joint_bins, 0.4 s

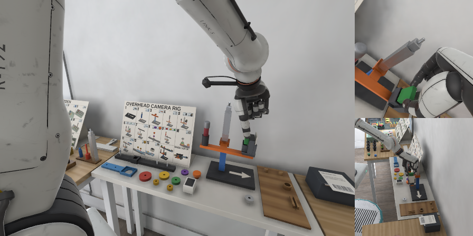R joints 8 4 111 6 30 -47, 652 -57 258, 9 -20 -98, 96 29 2, 16, tips 22 40 176, 22 91 178, 9 64 89, -14 61 79, -31 60 72. Torso joints 472. Camera 74 -211 481, 72 62 -31, 65 -76 1

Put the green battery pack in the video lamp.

130 131 128 140 128 118 2 128 128 128 128 128 128 128 128 128 128 128 128 128 128 128 128
